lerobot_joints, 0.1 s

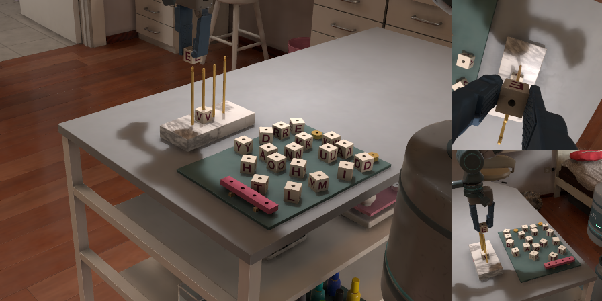R joints -8 58 58 -1 64 91, 735 94 216, 1 0 -100, 99 14 1, 30. Torso joints 220. Base. Camera -387 827 679, 70 -53 -47, -59 -81 2
{"j1.pos": -8.5, "j2.pos": 58.2, "j3.pos": 58.0, "j4.pos": -0.7, "j5.pos": 63.9, "j6.pos": 90.6, "grip.pos": 33, "t1.pos": 220.0, "forward.pos": 0.0, "left.pos": 0.0, "turn_left.pos": 0.0}

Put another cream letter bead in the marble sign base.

{"j1.pos": -8.5, "j2.pos": 59.2, "j3.pos": 58.1, "j4.pos": -0.7, "j5.pos": 62.8, "j6.pos": 90.6, "grip.pos": 31, "t1.pos": 220.0, "forward.pos": -0.1, "left.pos": 0.0, "turn_left.pos": 0.0}
